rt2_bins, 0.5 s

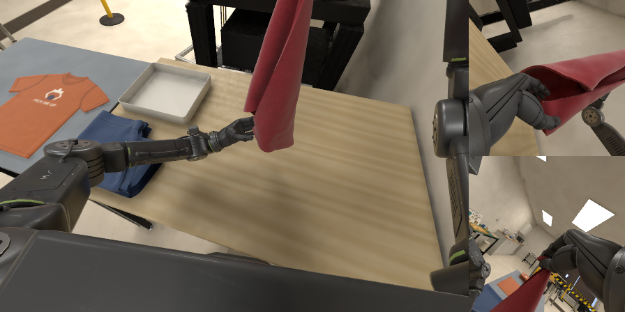R 479 -31 562, -16 77 -61, -13 60 79, 0, tips 12 35 104, 19 42 106, 3 40 106, -11 38 102, -23 40 92. L 470 1 183, -37 -81 45, -91 42 0, 45, tips 13 -11 104, 18 -68 106, 3 -68 105, -11 -69 102, -23 -70 91. Base. Head 8 58. Camera 123 10 601, 52 7 -85, 14 -99 0

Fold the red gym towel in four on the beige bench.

0 128 128 128 128 128 128 255 128 128 128 128 128 128 128 128 128 128 128 128 128 128 128 128 127 128 128 128 128 147 128 123 128 128 132 128 128 132 128 128 132 128 128 134 128 128 128 128 128 128
